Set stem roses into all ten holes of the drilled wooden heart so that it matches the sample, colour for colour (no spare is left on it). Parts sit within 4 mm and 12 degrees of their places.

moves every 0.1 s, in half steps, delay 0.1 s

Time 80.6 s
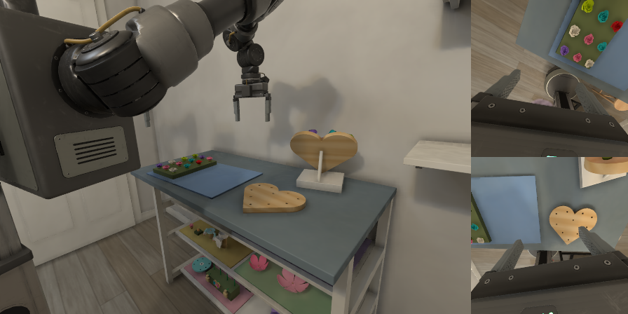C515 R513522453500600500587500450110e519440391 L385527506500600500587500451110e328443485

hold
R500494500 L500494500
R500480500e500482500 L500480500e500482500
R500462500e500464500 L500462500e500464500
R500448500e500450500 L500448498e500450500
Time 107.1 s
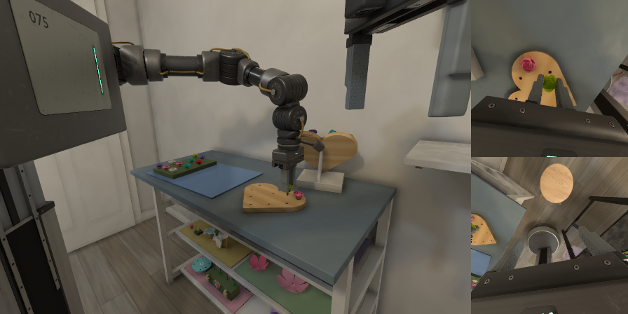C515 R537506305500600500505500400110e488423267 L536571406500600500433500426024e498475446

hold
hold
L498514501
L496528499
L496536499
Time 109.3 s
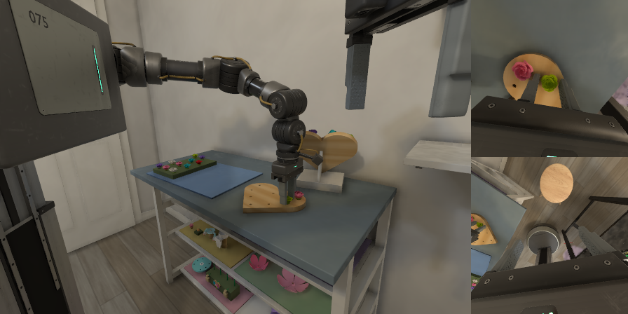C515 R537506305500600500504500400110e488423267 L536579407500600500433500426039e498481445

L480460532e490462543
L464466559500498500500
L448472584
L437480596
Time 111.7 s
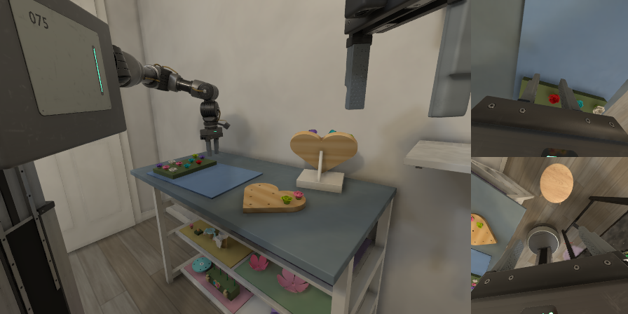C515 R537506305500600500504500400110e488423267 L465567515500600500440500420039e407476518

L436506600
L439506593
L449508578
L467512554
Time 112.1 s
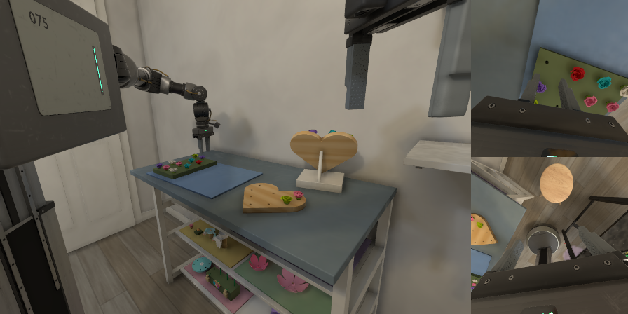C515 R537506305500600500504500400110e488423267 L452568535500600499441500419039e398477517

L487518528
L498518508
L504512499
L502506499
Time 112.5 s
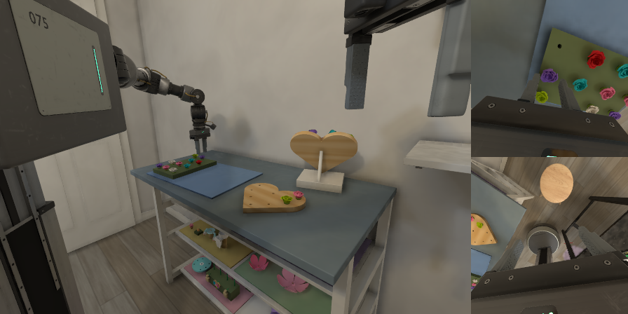C515 R537506305500600500504500400110e488423267 L449572540500600500441500419039e399477517

hold
hold
hold
L500514498
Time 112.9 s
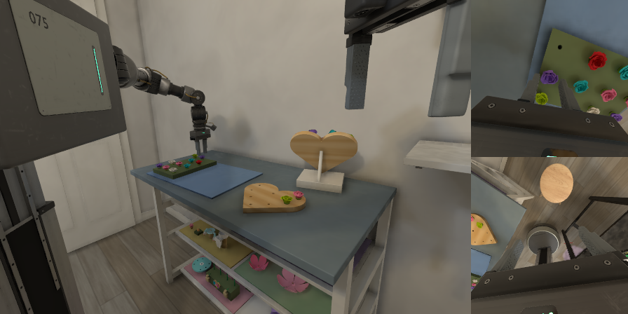C515 R537506305500600500505500400110e488423268 L450572540500600500441500419039e399477517

L500526498
L498530500
L500524500500500500484
L498518500
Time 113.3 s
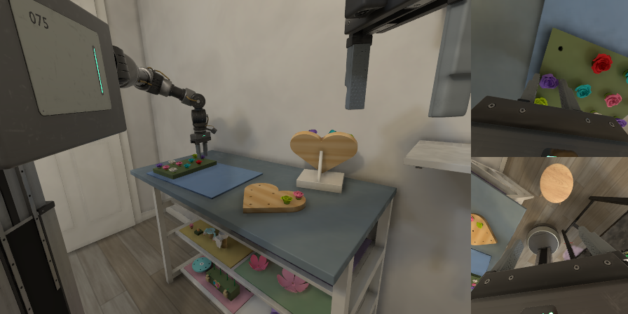C515 R537506305500600500505500400110e488423268 L450577540500600500441500419039e401477518

L500510500
L500504500
hold
hold
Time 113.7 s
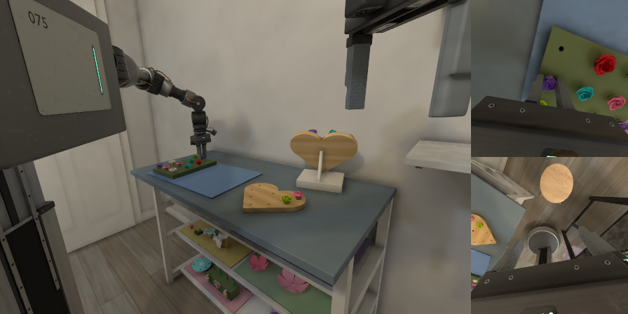C515 R537506305500600500505500400110e488423268 L450578540500600500441500419024e402477518

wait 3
L500498500
L500490500
L500470500
L503454497
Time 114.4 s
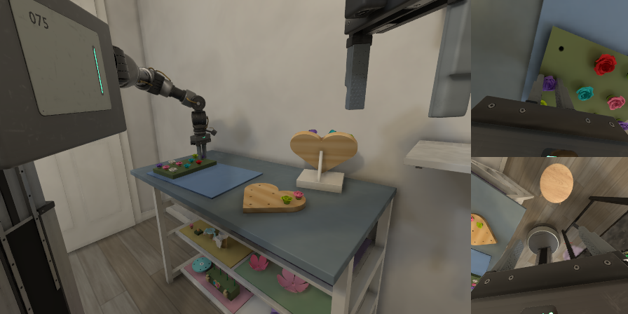C515 R537506305500600500504500400110e488423268 L450577540500600500441500419023e401477517

L515450479
L533456456
L555466431502502500500
L569476417
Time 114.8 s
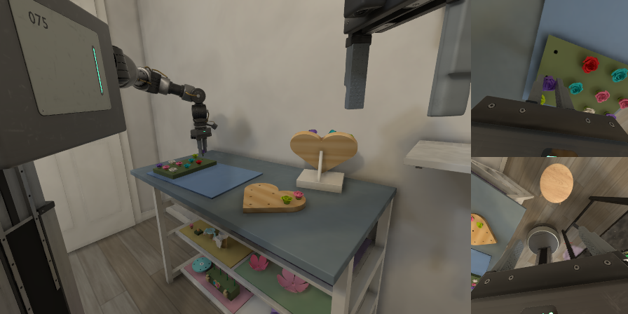C515 R537505305500600500504500400110e488423268 L454568534500600500441500419023e401477518

L573482408500504502500
L573486406
L574490404498504500500
L573494406
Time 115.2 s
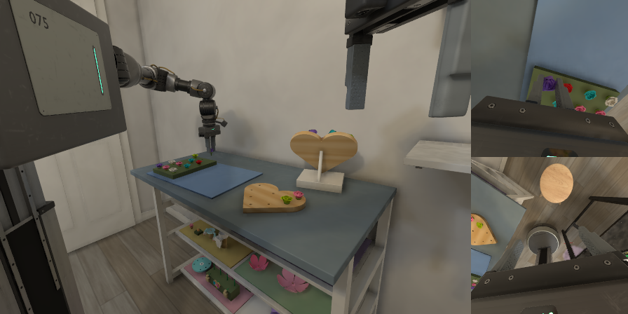C515 R537506305500600500504500400110e488423268 L468565516499600501440500420023e414475517

Re500500500 L573494406e588484485
L575496407500502500500e597482481
L575496407500504500500e598482476
L573498406
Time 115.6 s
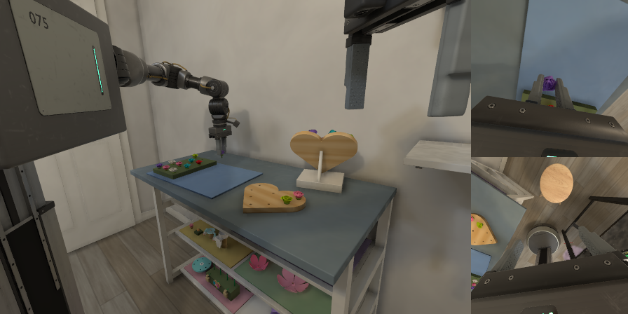C515 R537505305500600500505500400110e488423268 L483564498500600501438501421023e433472514

L574498404498504500500
L574498404
L573500408500502500500
L576500405500502500500
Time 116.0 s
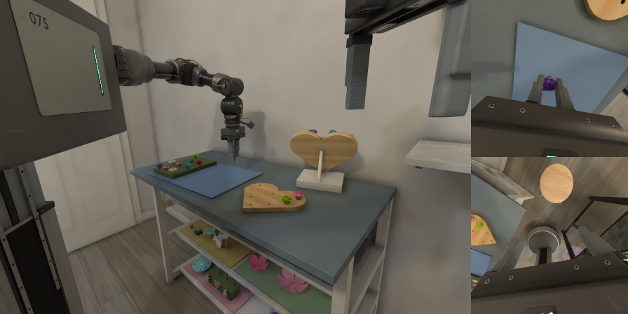C515 R537506305500600500505500400110e488423268 L498563479500600500437500422023e453471505

L573502406500504500500e595496434
L573504406e590494431
L573504406e585502427
L573504406500504500500e582508422
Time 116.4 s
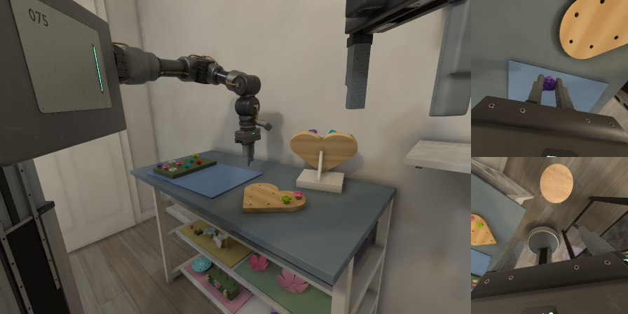C515 R537506305500600500505500400110e488424267 L513564460500600500435500424023e472471491

L573502408e575506415
L573506408e572508410
L573510408500502498500e567510407
L573510408499504498500e560508403
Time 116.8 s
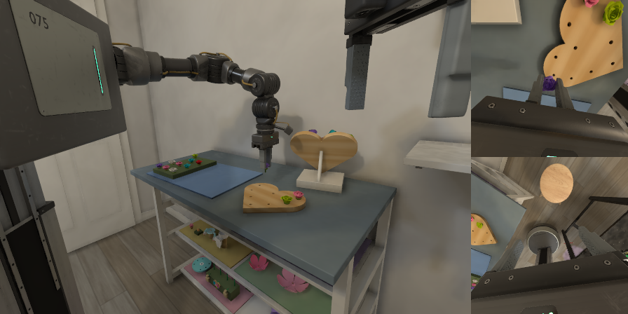C515 R537506305500600500504500400110e488423268 L528565442499600501434500425023e486472473

L562512420
L547514437
L531518462
L519522482
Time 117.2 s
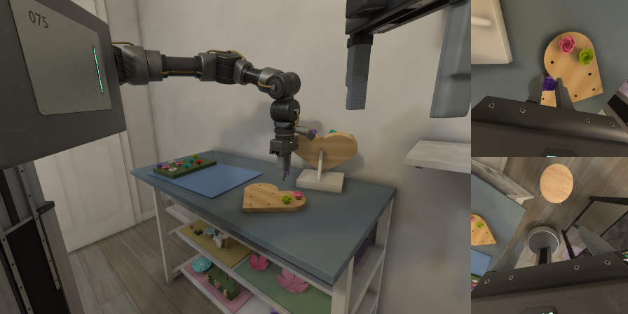C515 R537506305500600500504500400110e488423267 L540568426500600500433500426023e494475457

L507518496
L502510499
L502502500
hold
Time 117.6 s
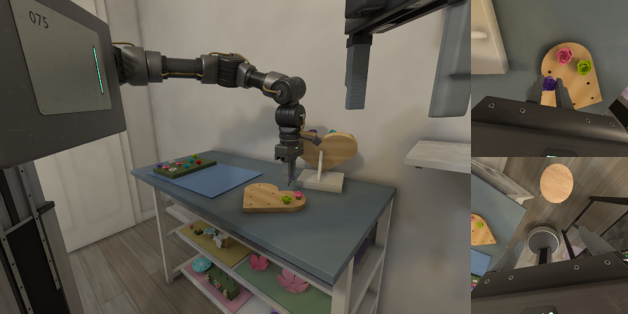C515 R537506305500600500505500400110e488423268 L541571425500600500433500426023e495477455

hold
hold
L498512500
L498524500
L498534500
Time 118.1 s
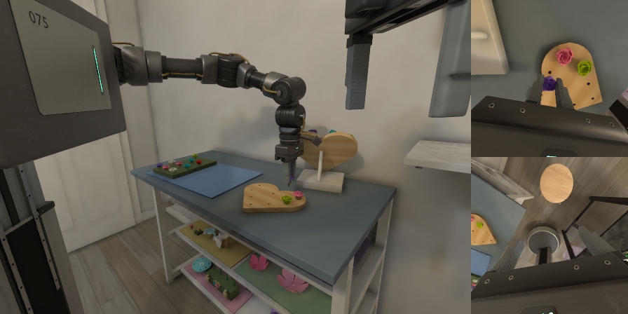C515 R537506305500600500504500400110e488423267 L541572425500600500433500426023e495478455

L500532500
L500530500
L500526500
L498520500
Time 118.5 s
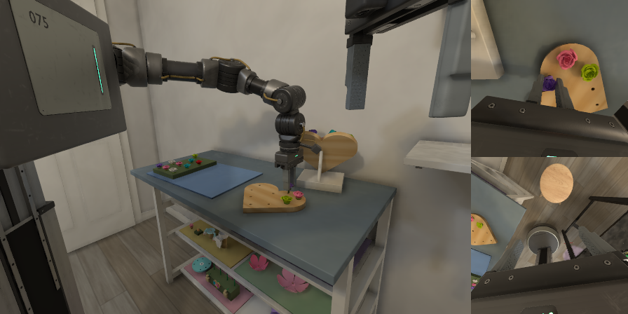C515 R537506305500600500504500400110e488423267 L541579425500600500433500426023e495483454

L500512500
hold
hold
hold
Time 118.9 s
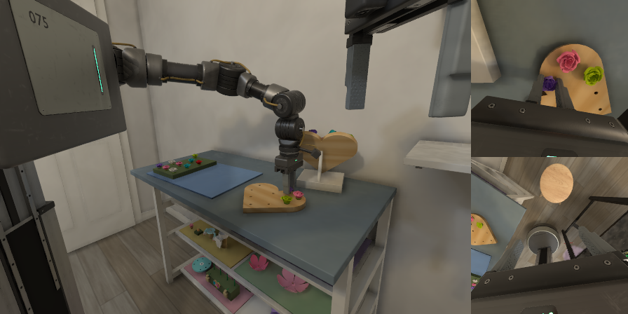C515 R537506305500600500504500400110e488423267 L541581425500600500433500426023e495484454

L500500500500500500515
hold
hold
hold
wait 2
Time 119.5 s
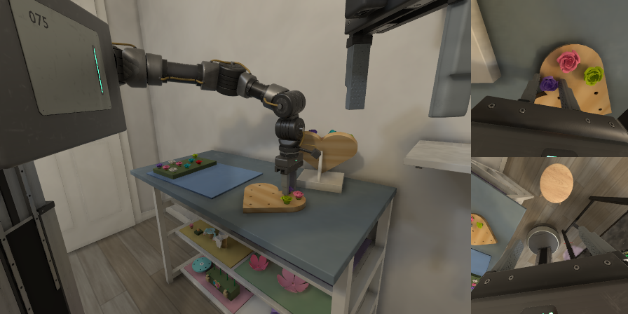C515 R537506305500600500504500400110e488423268 L541581425500600500433500426038e495484454

L500496500
L500492500
L500484500
L500470500
L490460508
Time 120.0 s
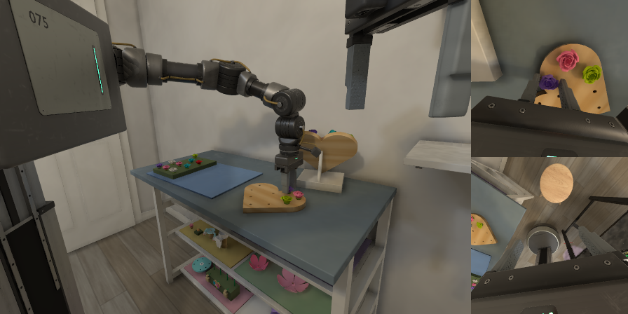C515 R537506305500600500504500400110e488423268 L541578425500600500433500426038e495482454

L470458522500498500500
L443464540
L421470556500498500500e458470593
L406478567500498502500
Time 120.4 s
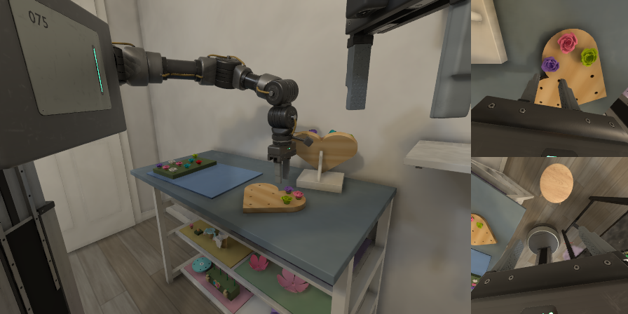C515 R537506305500600500504500400110e488423267 L532571432501600500434501425038e489476468

L400484569500496502500
L400488567
L401490565500496500500
L399492563
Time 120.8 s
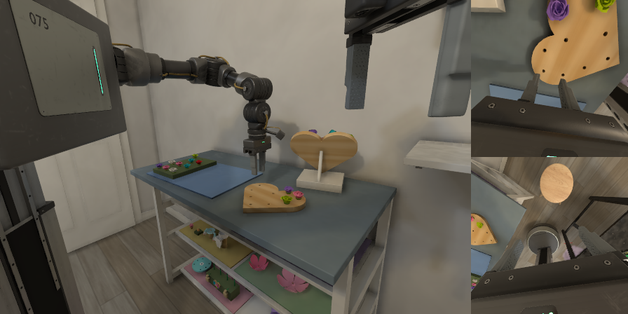C515 R537506305500600500504500400110e488424268 L512568445501600500435500424038e475474487

L400494561500498502500
Re500498500 L398496560500498502500e418494569
L398496560500496502500e413496566
L396496558e405498562
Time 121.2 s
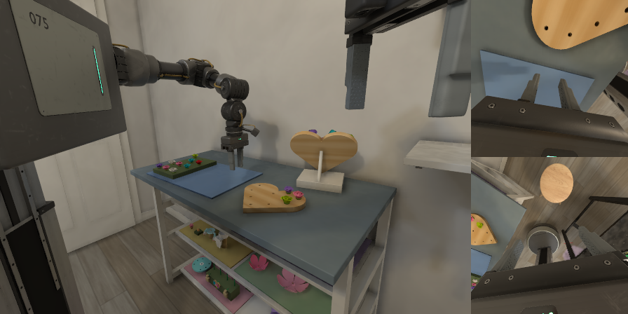C515 R537505305500600500505500400110e488423268 L491567457500600500437500422038e458473502

L394498558501496502500e398504558
L393500555e393504553
L393500553500496500500e384504547
L392500551
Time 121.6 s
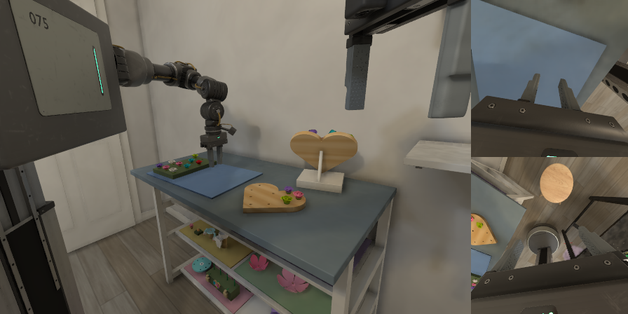C515 R537506305500600500505500400110e488423268 L470566469500600500439500421038e436474513

L392500551500498500500
L390502548502498500500
L391502546500496502500
L391504546500496502500
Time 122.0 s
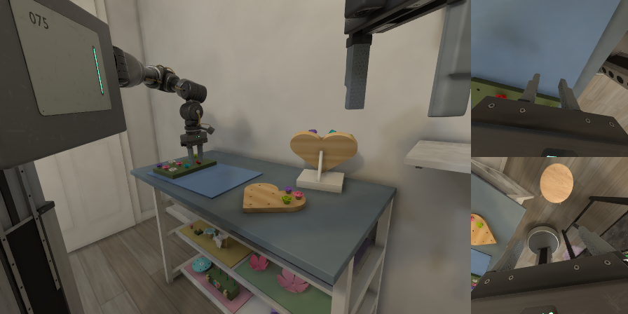C515 R537506305500600500504500400110e488423268 L448567478500600500440500420038e408476518

L391506544
L396508540502498500500e364484483
L414508533e392476479
L441512523
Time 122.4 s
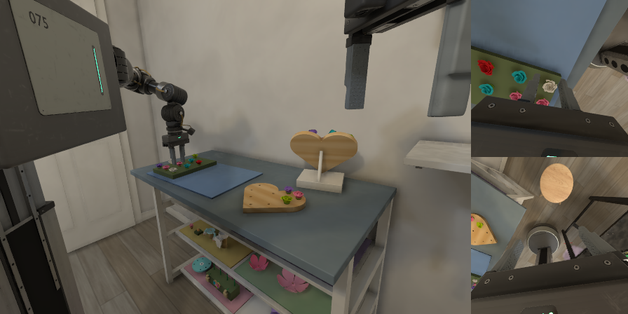C515 R537505305500600500505500400110e488423268 L428568486500600500441500419038e381474514

L475520511
L495520503
L502514500
L502506499
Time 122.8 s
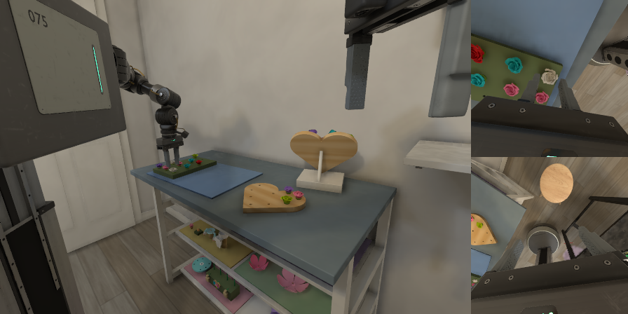C515 R537506305500600500504500400110e488423267 L424572488500600500441500419038e377474513

hold
hold
hold
hold
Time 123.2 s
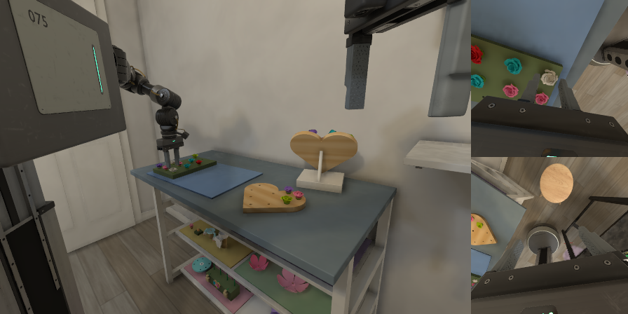C515 R537506305500600500504500400110e488423267 L424572488500600501442500419038e378474514

L500514500
L500526500
L500530500
L500526500500500500484
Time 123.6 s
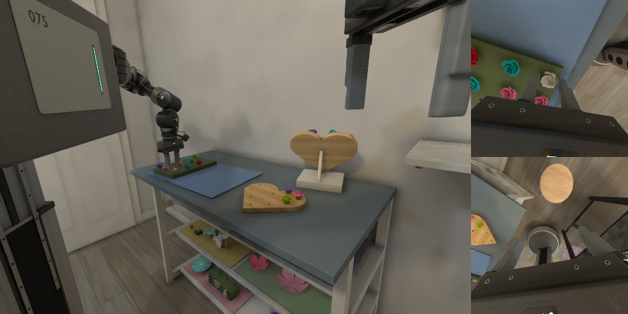C515 R537506305500600500505500400110e488423267 L425576488500600501441500419038e380475514

L500518500
L500510500
L500504500
hold
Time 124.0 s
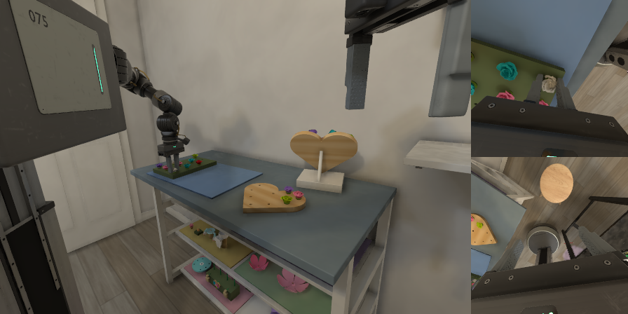C515 R537506305500600500505500400110e488423267 L425578488500600501442500419024e381475515

hold
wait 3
L500496500
L500490500
L500470498
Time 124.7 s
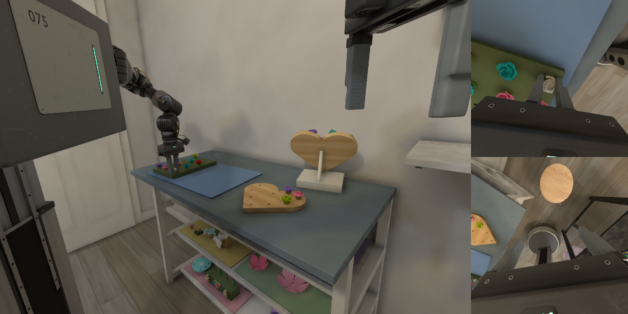C515 R537506305500600500504500400110e488423267 L425578488500600501442500419023e381475514

L505454497
L523450491
L547456484500502500500
L578468475
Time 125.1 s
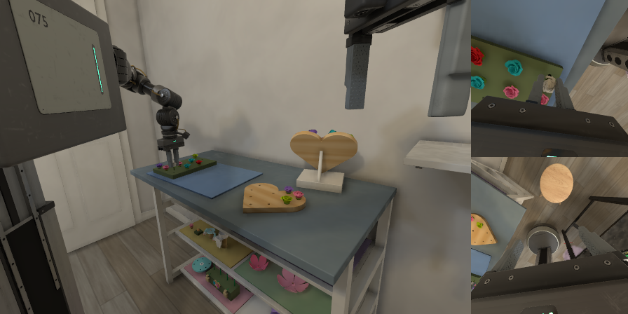C515 R537505305500600500504500400110e488423267 L427569487500600501442500419023e383474515

L598476467500502500500
L610482460500502500500
L609486456500504500500
L606490451
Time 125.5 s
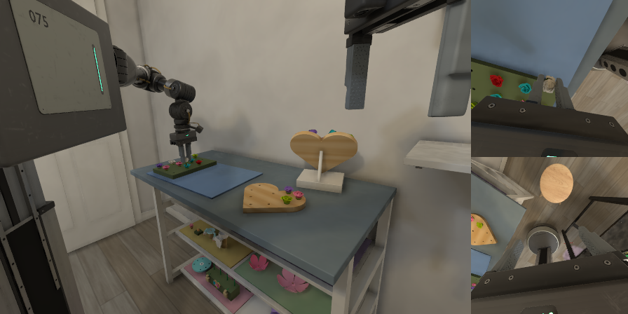C515 R537506305500600500504500400110e488423268 L447565480500600500440500420023e409475518

L602492448500504500500
Re498500500 L601494444e631500475
L600496439498504500500e629486466
Re500502502 L597498436e627472456
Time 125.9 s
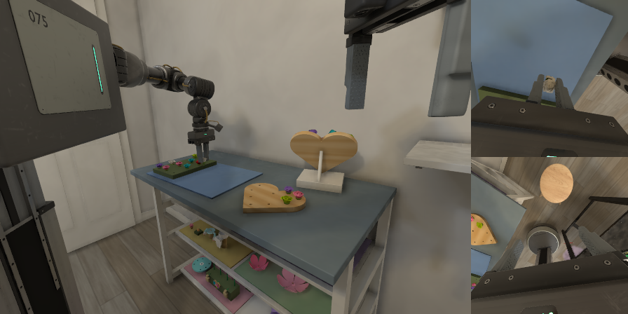C515 R537506305500600500504500400110e488423268 L467563469500600500438500421023e435476513

L592498433500504500500e621476448
Re500500500 L589498426e617474437
L584500421e610476433
L583500419500502498500e604478426
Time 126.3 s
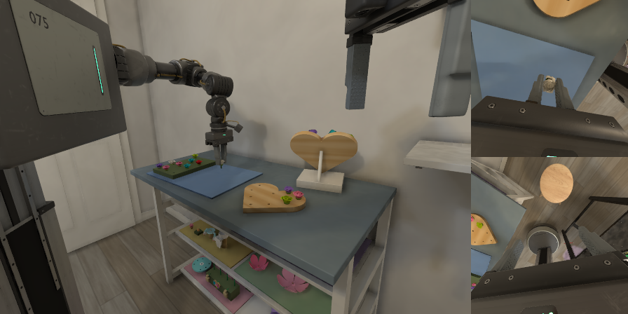C515 R537506305500600500504500400110e488423268 L486563456499600500437500423023e460470501

L577502417500504500500
L574502412
L571504408500504500500
L567504407
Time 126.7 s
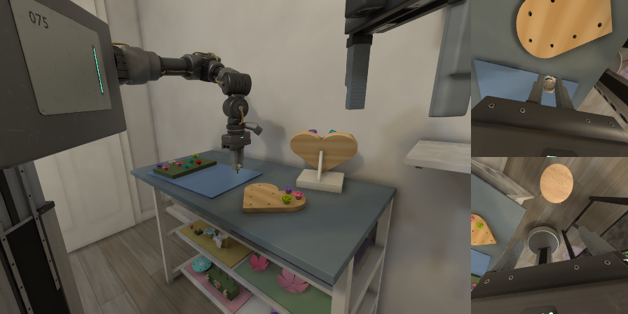C515 R537506305500600500504500400110e488423268 L501564439499600500435500424023e478469485

L563506404499504498500
L560508401
L556510402500504500500e557506406
L547512414500502500500e545504412
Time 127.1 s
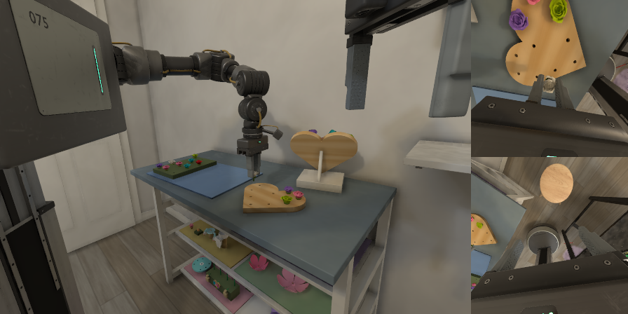C515 R537506305500600500504500400110e488423268 L514565419500600500434500425023e490472466

L536514432
L522520458
L513520480
L507518496
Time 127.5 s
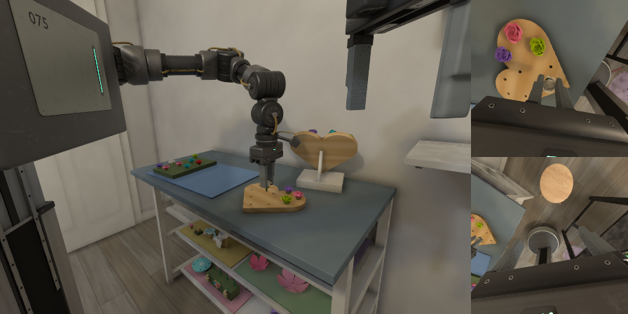C515 R537506305500600500504500400110e488423268 L521568407500600500433500426023e495474455

L504510499
hold
hold
hold
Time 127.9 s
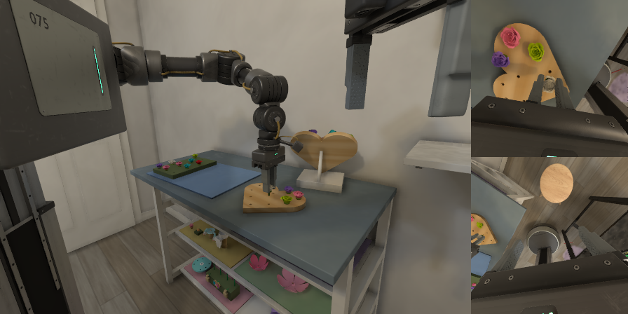C515 R537506305500600500505500400110e488423268 L522570407500600500433500426023e495475454

hold
hold
L498514500
L498528500
L498536500
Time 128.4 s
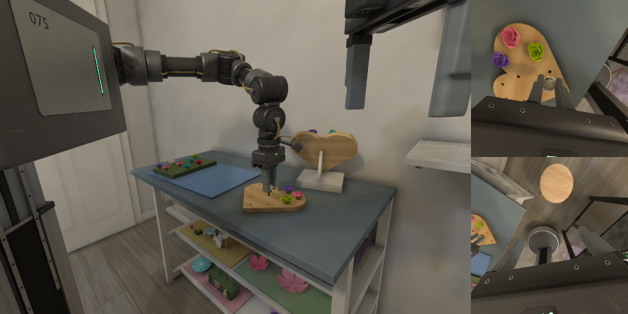C515 R537506305500600500504500400110e488423268 L521572407500600500433500426023e495477454

L500534500
L500530500
L498526501
L500518500
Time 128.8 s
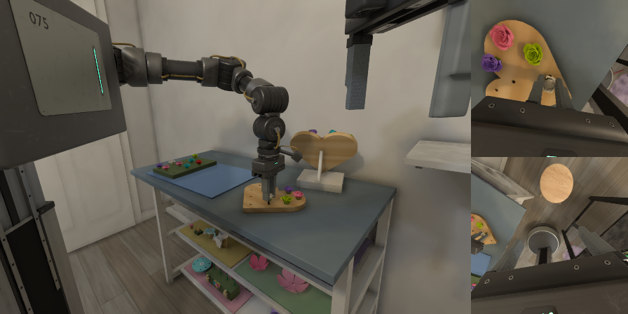C515 R537506305500600500504500400110e488423268 L521579407500600500433500426023e495481453

L500512500
hold
L500502500
hold
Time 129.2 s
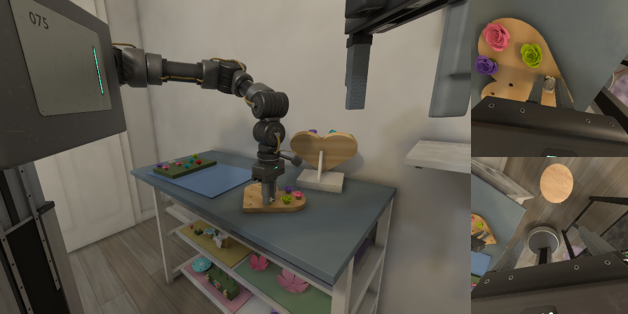C515 R537506305500600500504500400110e488423268 L521581407500600500433500426023e495482453

hold
hold
L500500500500500500515
hold
hold
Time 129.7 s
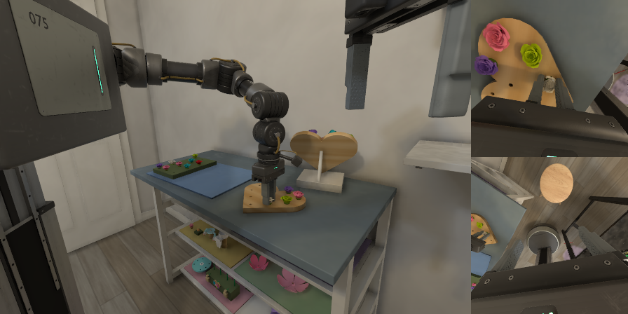C515 R537506305500600500504500400110e488423268 L521581407500600500433500426030e495482453

hold
L498496500
L498492500
L500484500
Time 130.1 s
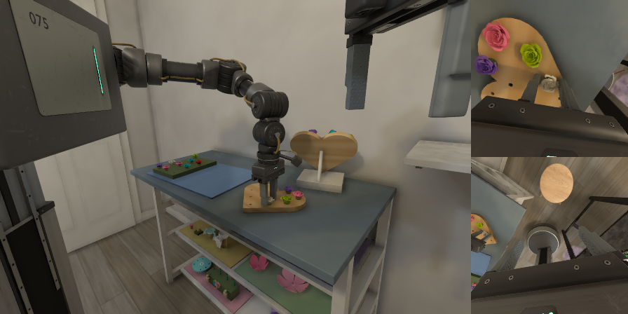C515 R537506305500600500504500400110e488423268 L521580407500600500433500426038e495482453

L500470500
L491462510
L475460527
L456466549500498500500e475470562
